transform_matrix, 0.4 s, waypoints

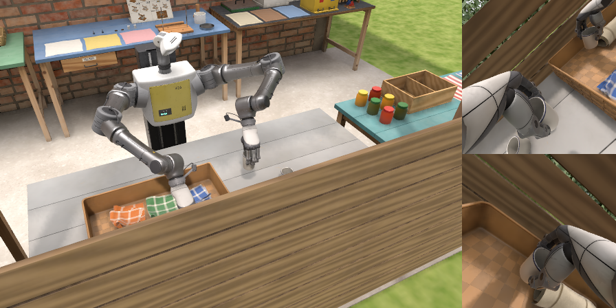R 847 -162 112, 12 0 -99, 99 0 12, 51, tips 13 15 134, 25 80 135, 7 84 135, -11 78 131. L 692 166 191, 0 0 -100, -98 17 0, 48, tips 12 -9 134, 25 -71 135, 6 -76 135, -11 -70 131. Base. Camera 1764 -417 1188, -71 33 -62, 42 91 0
right matrix: -0.003 0.992 0.123 0.847 1.000 0.003 -0.001 -0.162 -0.001 0.123 -0.992 0.112; gripper: 0.051; thumb: 0.013 0.015 0.134; index: 0.025 0.080 0.135; middle: 0.007 0.084 0.135; ring: -0.011 0.078 0.131
left matrix: -0.174 -0.985 -0.003 0.692 -0.985 0.173 0.002 0.166 -0.002 0.003 -1.000 0.191; gripper: 0.048; thumb: 0.012 -0.009 0.134; index: 0.025 -0.071 0.135; middle: 0.006 -0.076 0.135; ring: -0.011 -0.070 0.131
base: 0.000 0.000 0.000

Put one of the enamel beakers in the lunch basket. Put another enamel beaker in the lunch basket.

right matrix: -0.002 0.992 0.122 0.847 1.000 0.002 -0.001 -0.163 -0.001 0.122 -0.992 0.067; gripper: 0.036; thumb: 0.012 0.028 0.133; index: 0.025 0.074 0.134; middle: 0.007 0.079 0.135; ring: -0.011 0.076 0.131
left matrix: -0.174 -0.985 -0.003 0.691 -0.985 0.174 0.002 0.166 -0.002 0.003 -1.000 0.191; gripper: 0.033; thumb: 0.009 -0.023 0.133; index: 0.024 -0.063 0.133; middle: 0.006 -0.072 0.134; ring: -0.011 -0.069 0.131
